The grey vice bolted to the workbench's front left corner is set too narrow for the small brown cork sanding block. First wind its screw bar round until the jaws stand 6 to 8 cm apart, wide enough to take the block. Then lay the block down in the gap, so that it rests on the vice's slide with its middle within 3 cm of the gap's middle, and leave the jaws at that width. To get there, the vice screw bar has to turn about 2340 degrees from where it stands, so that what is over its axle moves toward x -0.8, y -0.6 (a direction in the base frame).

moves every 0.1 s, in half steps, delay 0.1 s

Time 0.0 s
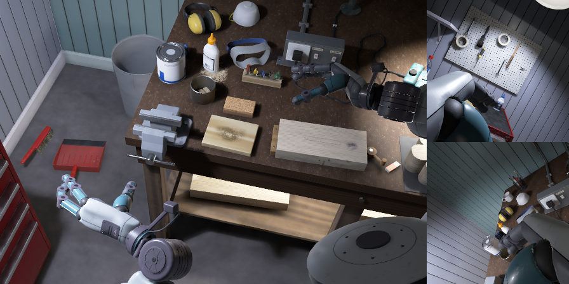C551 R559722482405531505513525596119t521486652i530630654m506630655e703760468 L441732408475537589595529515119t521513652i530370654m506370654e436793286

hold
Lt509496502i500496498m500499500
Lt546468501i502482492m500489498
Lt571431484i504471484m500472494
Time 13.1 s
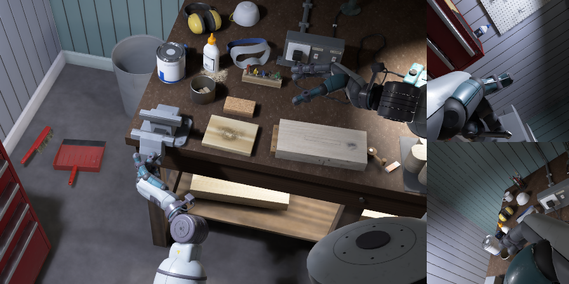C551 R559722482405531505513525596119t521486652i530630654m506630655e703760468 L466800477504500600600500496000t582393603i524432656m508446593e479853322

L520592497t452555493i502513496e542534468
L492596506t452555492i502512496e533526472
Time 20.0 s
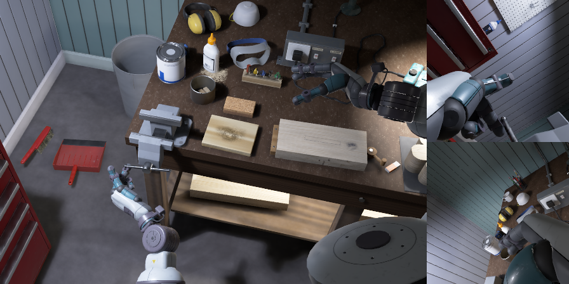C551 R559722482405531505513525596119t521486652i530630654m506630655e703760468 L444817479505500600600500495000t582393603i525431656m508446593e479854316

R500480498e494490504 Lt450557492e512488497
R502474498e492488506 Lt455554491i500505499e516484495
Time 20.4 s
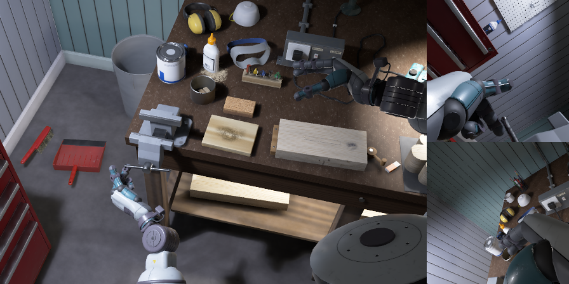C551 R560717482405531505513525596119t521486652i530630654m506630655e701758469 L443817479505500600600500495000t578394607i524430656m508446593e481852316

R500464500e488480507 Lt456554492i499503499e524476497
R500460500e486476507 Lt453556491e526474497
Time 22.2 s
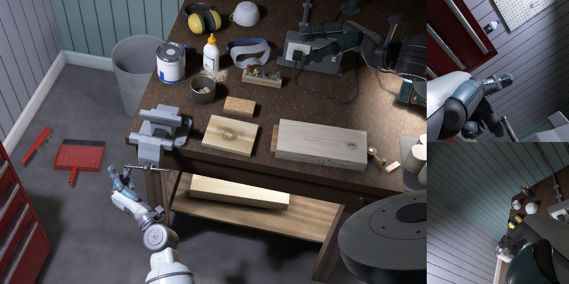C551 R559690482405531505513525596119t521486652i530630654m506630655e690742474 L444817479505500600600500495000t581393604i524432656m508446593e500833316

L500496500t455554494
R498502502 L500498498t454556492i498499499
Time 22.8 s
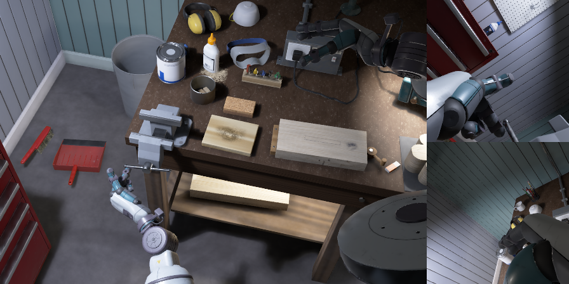C551 R558692485406535501508519598119t521486652i530630654m506630655e692743473 L443817476505500600600500495000t581393604i524432656m508446593e500833314

R479536557521476481500 L497494438t454555493e517514447
R477542557523476481500 L505492438t452557492i499498500e505508440
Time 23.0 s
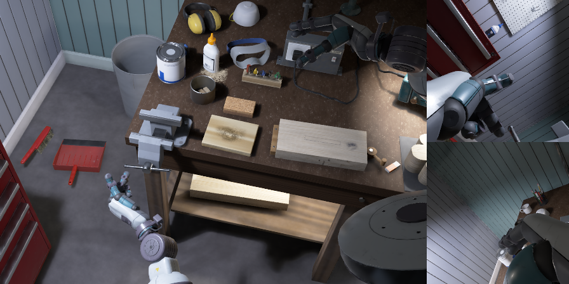C551 R556696491409542496501512599119t521486652i530630654m506630655e693744472 L443816470505501600600500495000t581393604i524431656m508446593e503835310

R475544555523476481500 L513488441502500500500t452557492i500502499e501502438
R475548555523476481500 L519484443t454555493
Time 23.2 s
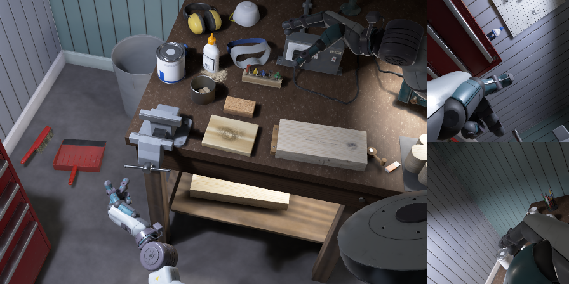C551 R553702498414551491491502600119t521486652i530630654m506630655e693746472 L444815462505500600600500495000t581393604i524431656m508446593e503836300

R477552555523476481500 L524486455t454555492
R477556555523476481500 L522486465t453555493i500498500
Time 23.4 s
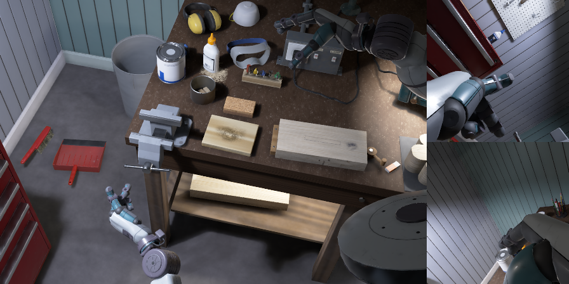C551 R550708503419557488481495598119t521486652i530630654m506630655e692748472 L446814457504500600600500496000t581393604i525433656m508446593e504836295

R477556555523476481500 L519490479t452557492i500498500
R477558555523476481500 L511492487t451557492i500498500
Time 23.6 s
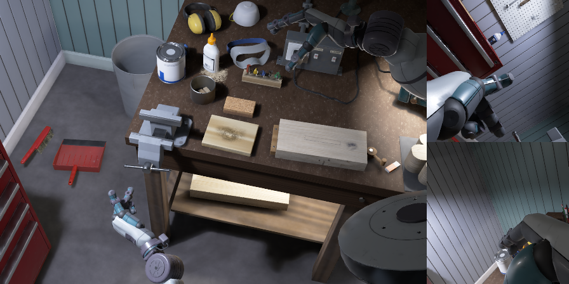C551 R549712507423562486474490596119t521486652i530630654m506630655e691749473 L448813454504500600600500496000t581393604i524432656m508446593e504836293

R477564553523476481500 L506496494t453555493
R477566551523476481500 L502498498t453555493
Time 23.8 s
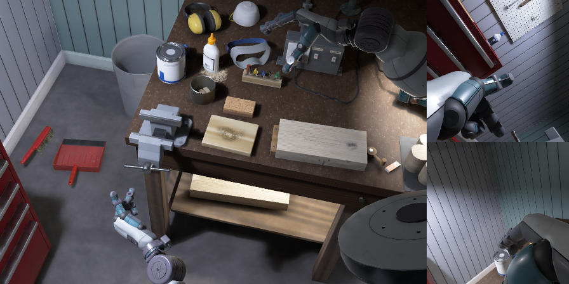C551 R547719513429569485465485592119t521486652i530630654m506630655e688751474 L449812453504500600600500496000t581393604i524432656m508446593e505836292

R476568549523476481500 Lt453555493i500498500
R476570549523476481500 Lt451557492i500498500
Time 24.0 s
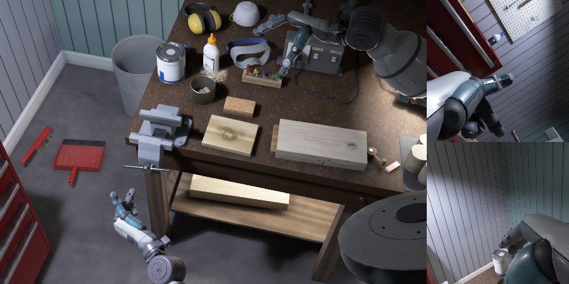C551 R544728519437576484453479586119t521486652i530630654m506630655e684755475 L449812453505500600600500495000t581393604i524432656m508446593e505836291

R476574547523476481500 Lt453556492
R476574545523476481500 Lt452555493
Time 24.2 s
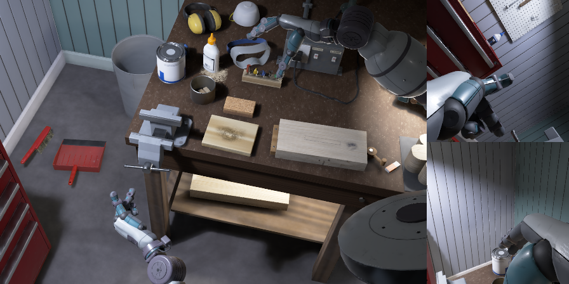C551 R542734523443580485446477581119t521486652i530630654m506630655e682756476 L449812453505500600600500495000t581393604i524431656m508446593e505836291

R478576543523476481500 Lt453555492
R480578541523476481500 Lt453555493
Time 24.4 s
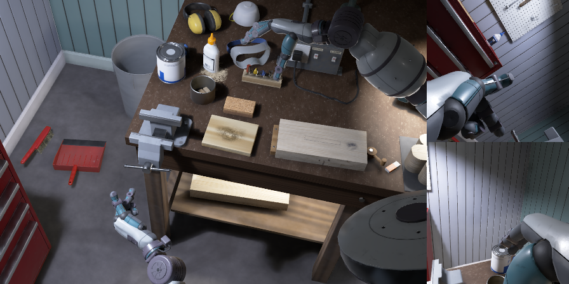C551 R540744529451586487436474572119t521486652i530630654m506630655e676760477 L449812453505500600600500495000t581393604i524431656m508446593e505836291

R480582539523476481500 Lt452555493
R480584539523476481500 Lt451557491
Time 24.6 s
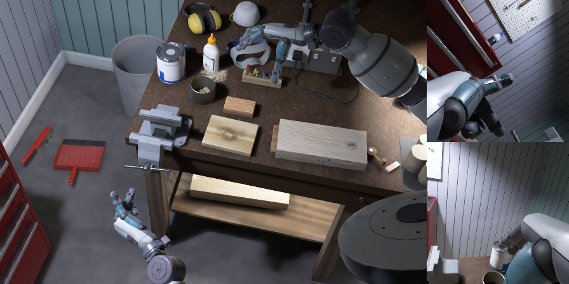C551 R538750532457589490430473566119t521486652i530630654m506630655e674761478 L449812453505500600600500495000t581393604i524431656m508446593e505836291

R480586537523476479500 Lt452555493
R482586533523476479500 Lt452555493
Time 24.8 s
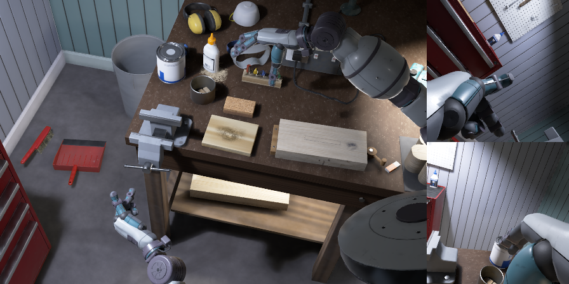C551 R537759536464593493422474557119t521486652i530630654m506630655e670763478 L449812453505500600600500495000t581393604i524431656m508446593e505836291

R484588531525476481500 Lt452556492
R483590529525476481500 Lt452555493
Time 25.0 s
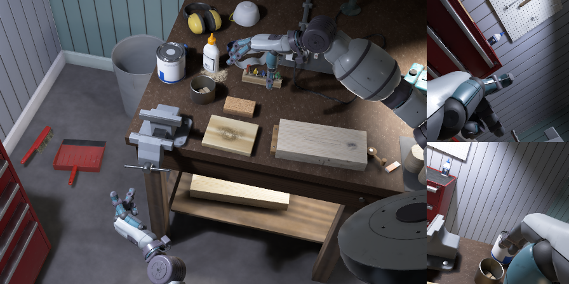C551 R535768539471596498416476548119t521486652i530630654m506630655e666765479 L449812453505500600600500495000t581393604i524431656m508446593e505836291

R485592527523476479500e472514503 Lt450557492
R485590525521476481500e472512503 Lt451557492
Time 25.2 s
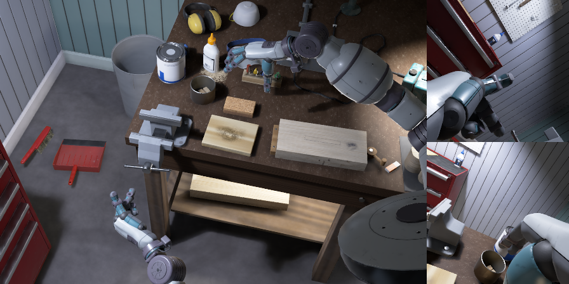C551 R534778543478597504410478538119t521486652i530630654m506630655e663768479 L449812453505500600600500495000t581393604i524431656m508446593e505836291

R489580521519478483500 Lt455554490
R491566514517482487500 Lt459552486i500498500
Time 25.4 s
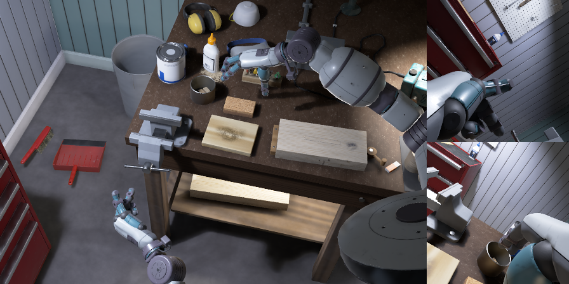C551 R532789546485598511405483526119t521486652i530630654m506630655e659770480 L449812453505500600600500495000t576395610i524430656m508446593e505836291

R492546508513488489500 Lt457554486i499499499
R496530504508494494500 Lt454556490
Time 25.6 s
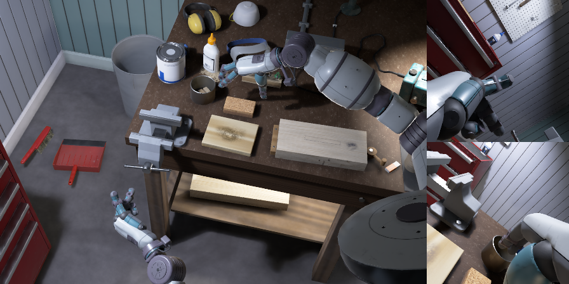C551 R532794547487598514404485522119t521486652i530630654m506630655e658770480 L449812453505500600600500495000t581393604i524430656m508446593e505836291

R498514502504498496500 Lt453557491
Lt454555493
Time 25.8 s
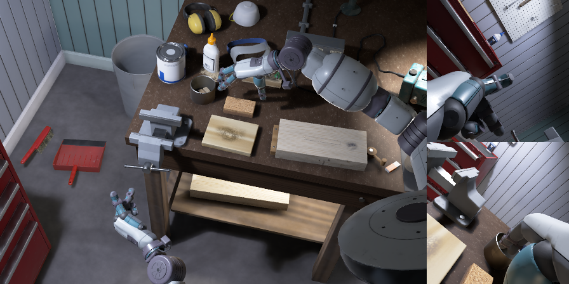C551 R531796547489598516403486520119t521486652i530630654m506630655e657771480 L449812453505500600600500495000t581393604i524430656m508446593e505836291

Lt454555493
Lt454555492
R500502500t500501501i500499501m500498500 Lt452557492
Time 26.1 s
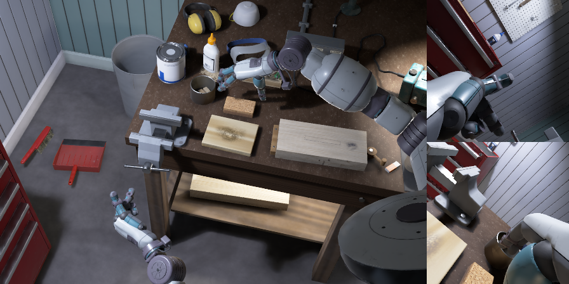C551 R531796547490598517403487520119t521486652i530630654m506630655e657771480 L449812453505500600600500495000t581393604i524430656m508446593e505836291

R500520500500500498500t500502500m500499500 Lt452557492
R498540500498500492500t500508502i500495501m500497500 Lt453555493i500499500
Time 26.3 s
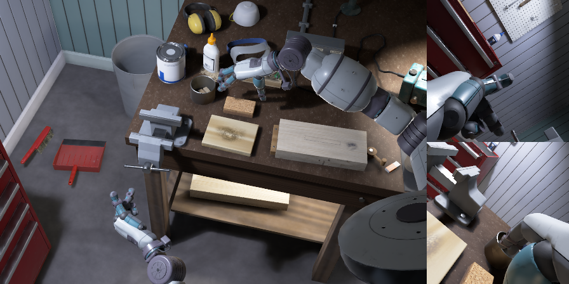C551 R531798547490598517403487520119t521487652i530628654m506629654e657772479 L449812453505500600600500495000t581393604i524430656m508446593e505836291

R496558500497502488500t500503501i500499500m500499500 Lt453555493
R494564502497502486500t500500501m500499500 Lt453556492
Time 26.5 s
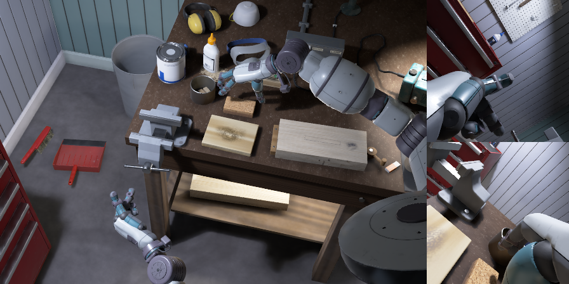C551 R531802547493599516402490520115t521491653i530624655m506628654e656772479 L449812453505500600600500495000t581393604i524430656m508446593e505836291

R496560500497502486500 Lt451557492
R496546500497502488500 Lt451557491
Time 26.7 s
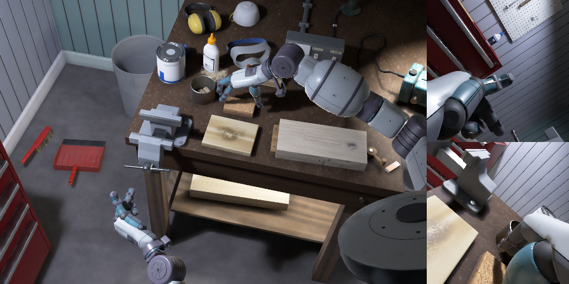C551 R531810548499599514402496521115t521490653i530622656m506628654e652774479 L449812453505500600600500495000t580394606i524430656m508446593e505836291

R498530500498502492500 Lt455554491
R500520500i500506498 Lt460552486i499500499
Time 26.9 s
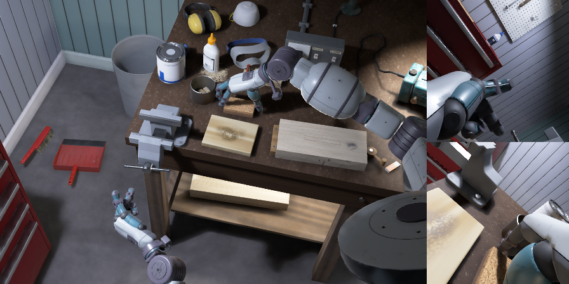C551 R531813547502599513402499522115t521489653i530622656m506628654e651775479 L449812453505500600600500495000t575396611i524429657m508446593e505836291

R500508500 Lt460552487i499500499
Ri500507498 Lt456554491
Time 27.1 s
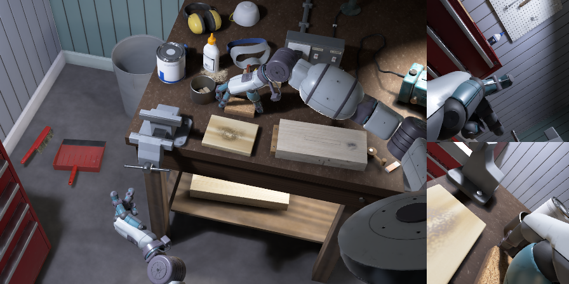C551 R531814548503599513402500522116t521489653i529623656m506628654e650775479 L449812453505500600600500495000t581393604i524429656m508446593e505836291

Lt455554493
Rt500505501i500504499m500496500 Lt453556492
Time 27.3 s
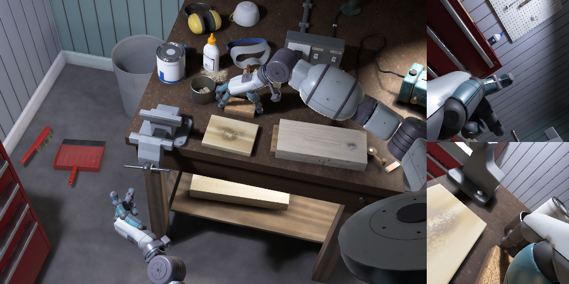C551 R531815548503599513402500522118t521489653i530628654m506628654e650776479 L449812453505500600600500495000t581393604i524430656m508446593e505836291

Rt500508501m500493500 Lt453557492
Rt500510500m500490500 Lt454555492
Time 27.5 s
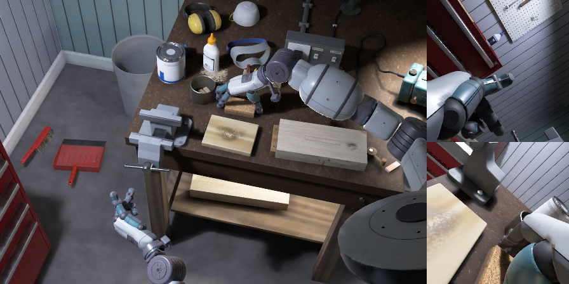C551 R531815548503599513402500522115t521492653i530629654m506626654e650776479 L449812453505500600600500495000t581393604i524430656m508446593e505836291

Rt500510500m500490500 Lt454555493
Rt499500500i500497501m500499500 Lt454555493
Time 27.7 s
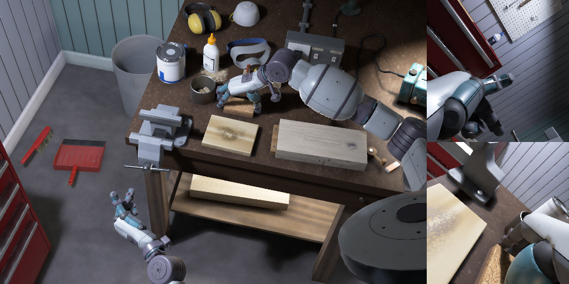C551 R531815548503599513402500522105t522498654i530628654m506620654e650776479 L449812453505500600600500495000t581393604i524430656m508446593e505836291

Rt500502501i500494502m500499500 Lt454555493
Rt500509501i500491502m500497500 Lt452557492i499499500
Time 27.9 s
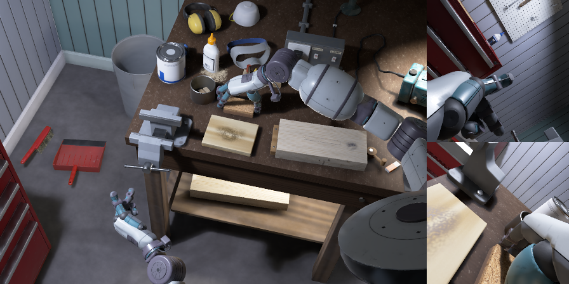C551 R531815548503599513402500522105t521498654i529626655m506620654e650776479 L449812453505500600600500495000t581393604i524430656m508446593e505836291

Rt500513501i500491502m500496500 Lt452557491
Lt453555493i500499500
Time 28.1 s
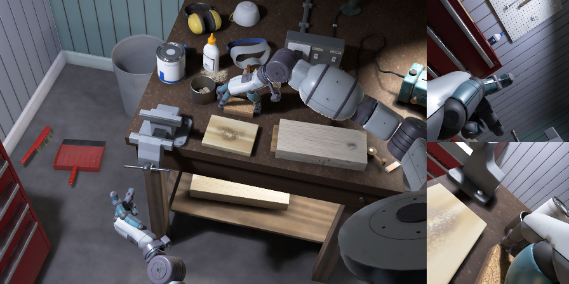C551 R531815548503599513402500522101t522499654i529623656m506619654e650776479 L449812453505500600600500495000t581393604i524430656m508446593e505836291

Rt500513501i500493501m500494500 Lt453555493
Rm500493500 Lt453556492
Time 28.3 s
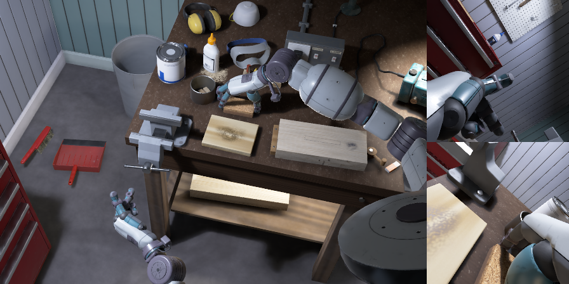C551 R531815548503599513402500522099t522500654i529621656m506619654e650776479 L449812453505500600600500495000t581393604i524429656m508446593e505836291

Lt451557492
Ri500495501 Lt451557492
R500492500 Lt455554490
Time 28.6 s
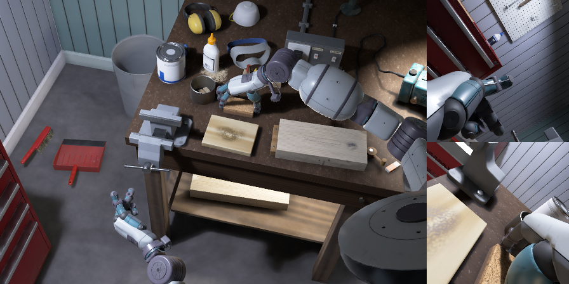C551 R531815548503599513402500522099t522500654i529620656m506619654e650776479 L449812453505500600600500495000t576396610i524429657m508446593e505836291

R500480500 Lt460552486i499500499
R496460498 Lt458554486
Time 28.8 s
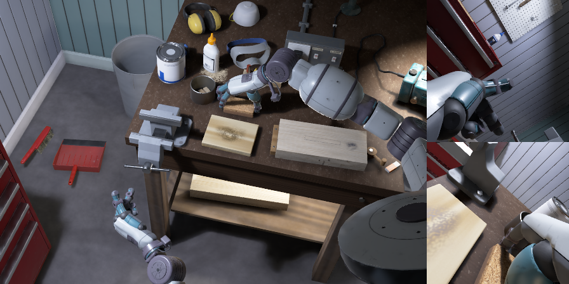C551 R531814548503599513402500522099t522500654i529621656m506619654e650776479 L449812453505500600600500495000t578394607i524429657m508446593e505836291

R490440493 Lt455555490
R479422485e487470517 Lt455555493
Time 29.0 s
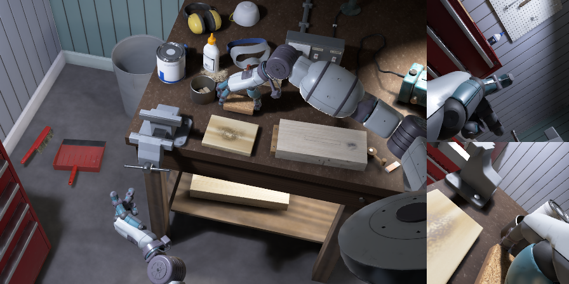C551 R530809547503599513402500522099t522500654i529621656m506619654e650774480 L449812453505500600600500495000t581393604i524430656m508446593e505836291

R465410476 Lt455555493
R450410466 Lt455555493
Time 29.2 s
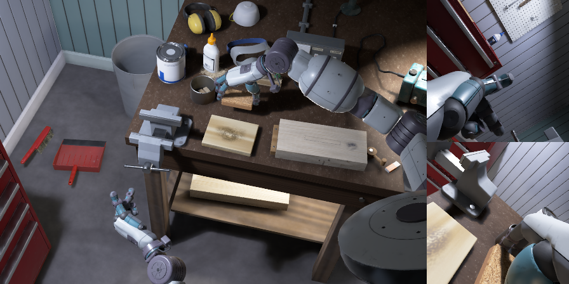C551 R528801546503599513402500522099t522500654i529621656m506619654e649772481 L449812453505500600600500495000t581393604i524430656m508446593e505836291

R436418455 Lt453557492
R427432450 Lt452557492
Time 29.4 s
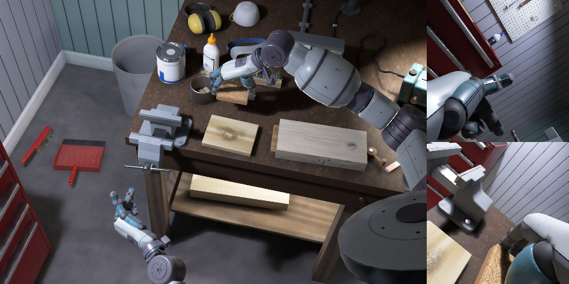C551 R522792542503599513402500522099t522500654i529621656m506619654e645769483 L449812453505500600600500495000t581393604i524430656m508446593e505836291

R421442446 Lt454555493
R417452444 Lt452557492
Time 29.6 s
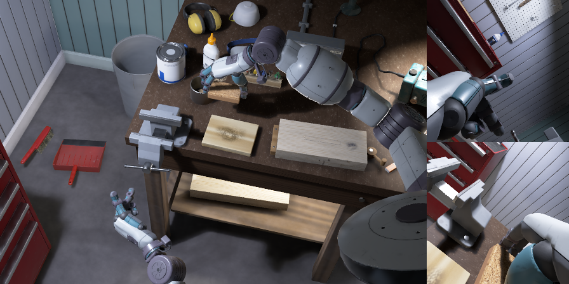C551 R515785536503599513402500522099t522500654i529621656m506619654e639767484 L449812453505500600600500495000t581393604i524430656m508446593e505836291

R413460440 Lt454555493i500499500
R411468438e424488502 Lt452557492
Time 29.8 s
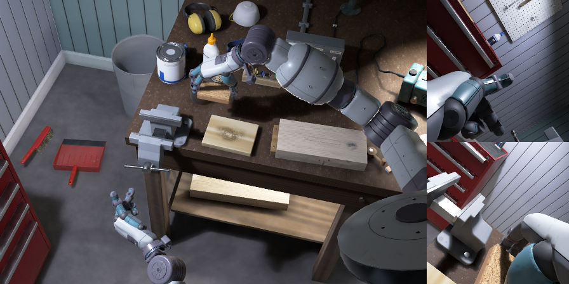C551 R504779529503599513402500522099t522500654i529621656m506619654e628766485 L449812453505500600600500495000t581393604i524430656m508446593e505836291

R409476439 Lt452557492
R409484439 Lt453556492
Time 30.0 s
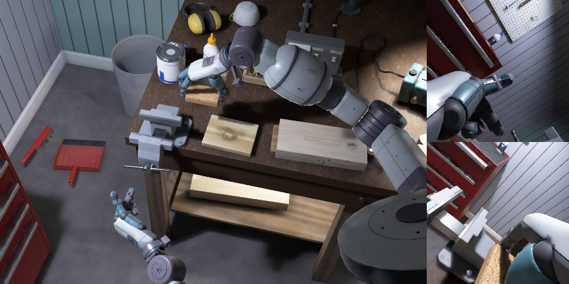C551 R497777524503599513402500522099t522500654i529621656m506619654e624765485 L449812453505500600600500495000t581393604i524430656m508446593e505836291

R407494437 Lt453555493
R407498437 Lt453555493
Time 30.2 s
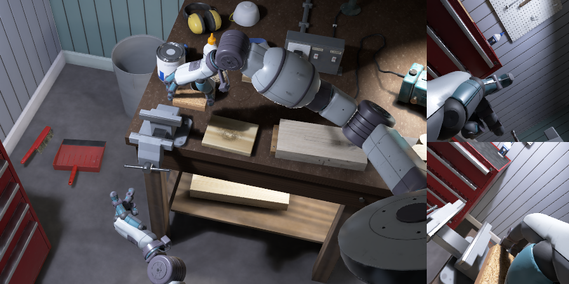C551 R487776518503599513402500522099t522500654i529621656m506619654e615765484 L449812453505500600600500495000t581393604i524430656m508446593e505836291

R407508437 Lt453555493
R415516440e431502483 Lt451557492
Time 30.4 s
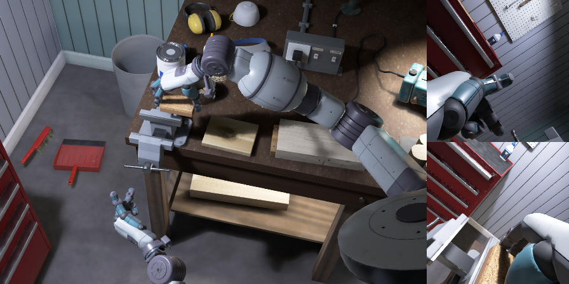C551 R478776511503599513402500522099t522500654i529621656m506619654e607765483 L449812453505500600600500495000t581393604i524430656m508446593e505836291

R429520451 Lt451557491
R450520464 Lt455554491
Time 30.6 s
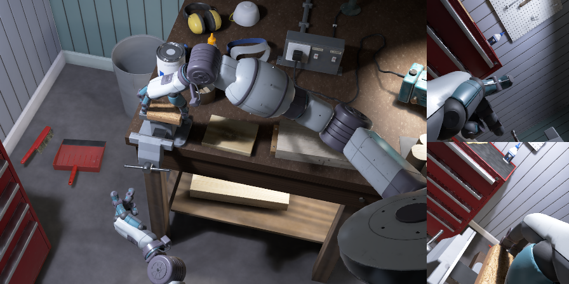C551 R469778505504599513402501522099t522500654i529621656m506619654e599765481 L449812453505500600600500495000t577395608i524429656m508446593e505836291

R467520476 Lt460552486i499500499
R483512489 Lt459552487
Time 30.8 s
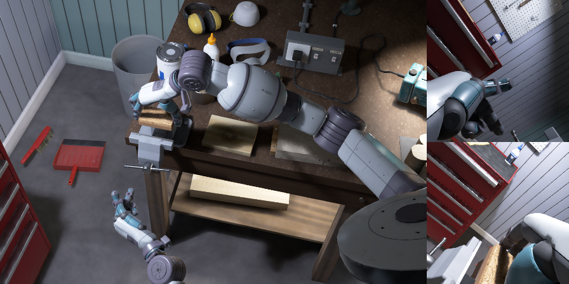C551 R465780502503599513402501522099t522500654i529621656m506619654e594766479 L449812453505500600600500495000t579394607i524429657m508446593e505836291

R494504496 Lt456554492
R500500500 Lt453556492
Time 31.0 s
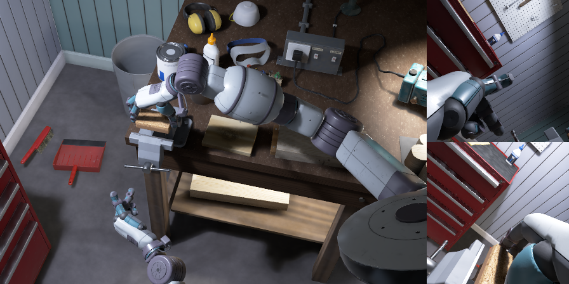C551 R463781501503599513402500522099t522500654i529621656m506619654e593767479 L449812453505500600600500495000t581393604i524430656m508446593e505836291

Lt455555493
Lt455555493
R500500500 Lt454555493
Lt452557492
